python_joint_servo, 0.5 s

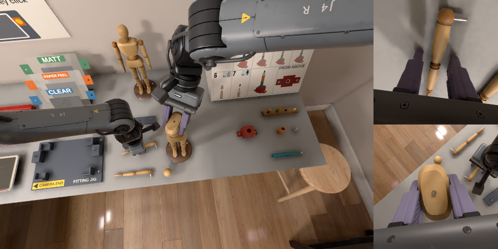R joints 124 13 -126 101 -36 55 -140, 392 8 1075, -45 26 -86, 51 86 -1, 38. L joints 89 28 -124 102 -59 -8 -93, 419 164 794, -1 4 -100, -97 -24 0, 36. Torso joints 422. Base. Camera 216 -6 1529, 36 -4 -93, -11 -99 0
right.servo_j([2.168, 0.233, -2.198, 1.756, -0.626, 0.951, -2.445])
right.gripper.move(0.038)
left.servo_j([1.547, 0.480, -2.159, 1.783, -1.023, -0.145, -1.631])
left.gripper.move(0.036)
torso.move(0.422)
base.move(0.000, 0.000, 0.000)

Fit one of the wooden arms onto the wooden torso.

right.servo_j([2.139, 0.226, -2.212, 1.757, -0.616, 0.919, -2.453])
right.gripper.move(0.001)
left.gripper.move(0.000)
